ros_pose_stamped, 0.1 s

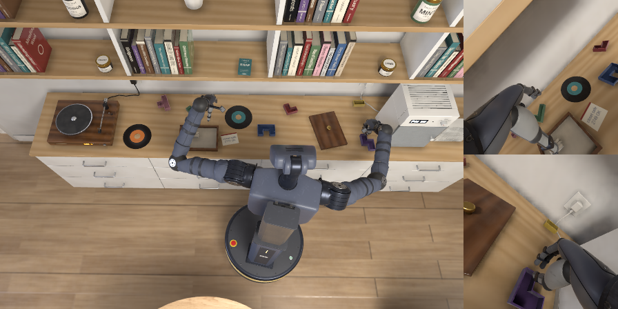R 662 -438 59, 0 0 -100, 97 25 0, 11, tips 15 34 124, 24 60 126, 6 60 125, -10 41 66, -21 39 60. L 435 447 305, 0 0 -100, -100 0 0, 96, tips 15 12 123, 24 -105 124, 6 -106 125, -10 -40 66, -21 -39 60. Base. Camera -487 112 1829, 41 10 -91, 24 -97 0
right_pose: {position: {x: 0.6624, y: -0.4384, z: 0.0588}, orientation: {x: -0.611, y: -0.792, z: 0.000, w: 0.001}}
right_gripper: {position: 0.0109}
right_thumb: {thumb_x: 0.0151, thumb_y: 0.0340, thumb_z: 0.1243}
right_index: {index_x: 0.0236, index_y: 0.0598, index_z: 0.1257}
right_middle: {middle_x: 0.0063, middle_y: 0.0599, middle_z: 0.1253}
right_ring: {ring_x: -0.0100, ring_y: 0.0405, ring_z: 0.0665}
right_little: {little_x: -0.0214, little_y: 0.0390, little_z: 0.0598}
left_pose: {position: {x: 0.4346, y: 0.4474, z: 0.3052}, orientation: {x: 0.707, y: -0.707, z: 0.000, w: 0.000}}
left_gripper: {position: 0.0960}
left_thumb: {thumb_x: 0.0151, thumb_y: 0.0123, thumb_z: 0.1230}
left_index: {index_x: 0.0239, index_y: -0.1054, index_z: 0.1244}
left_middle: {middle_x: 0.0060, middle_y: -0.1062, middle_z: 0.1253}
left_ring: {ring_x: -0.0102, ring_y: -0.0404, ring_z: 0.0664}
left_little: {little_x: -0.0214, little_y: -0.0388, little_z: 0.0595}
base: {forward: 0.0000, left: 0.0000, turn_left: 0.000}

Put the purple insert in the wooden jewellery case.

right_pose: {position: {x: 0.6624, y: -0.4387, z: 0.0553}, orientation: {x: -0.610, y: -0.793, z: 0.000, w: 0.001}}
right_gripper: {position: 0.0111}
right_thumb: {thumb_x: 0.0152, thumb_y: 0.0337, thumb_z: 0.1244}
right_index: {index_x: 0.0236, index_y: 0.0602, index_z: 0.1256}
right_middle: {middle_x: 0.0059, middle_y: 0.0602, middle_z: 0.1254}
right_ring: {ring_x: -0.0101, ring_y: 0.0408, ring_z: 0.0664}
right_little: {little_x: -0.0211, little_y: 0.0389, little_z: 0.0601}
left_pose: {position: {x: 0.4346, y: 0.4475, z: 0.3052}, orientation: {x: 0.707, y: -0.707, z: 0.000, w: 0.000}}
left_thumb: {thumb_x: 0.0150, thumb_y: 0.0120, thumb_z: 0.1231}
left_index: {index_x: 0.0236, index_y: -0.1055, index_z: 0.1243}
left_middle: {middle_x: 0.0055, middle_y: -0.1062, middle_z: 0.1253}
left_ring: {ring_x: -0.0102, ring_y: -0.0406, ring_z: 0.0662}
left_little: {little_x: -0.0213, little_y: -0.0387, little_z: 0.0595}
